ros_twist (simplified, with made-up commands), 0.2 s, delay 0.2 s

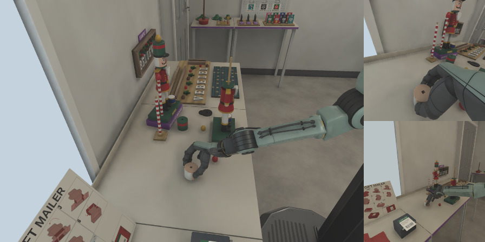R 610 65 45, 40 30 -87, 61 -79 0, 46, tips 20 23 148, 31 88 150, 8 88 150, -13 49 75. Base. Camera 500 655 739, 19 -77 -61, -98 -21 -3

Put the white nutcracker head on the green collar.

twist: {linear: {x: -0.007, y: -0.039, z: 0.077}, angular: {x: 0.00, y: 0.00, z: 0.00}}
gripper: {position: 0.031}
thumb: {thumb_x: 0.000, thumb_y: 0.007, thumb_z: -0.001}
index: {index_x: 0.000, index_y: 0.000, index_z: 0.000}
middle: {middle_x: 0.000, middle_y: 0.000, middle_z: 0.000}
ring: {ring_x: 0.000, ring_y: 0.005, ring_z: -0.005}
cmd_vel: {linear: {x: 0.000, y: 0.000}, angular: {z: 0.00}}
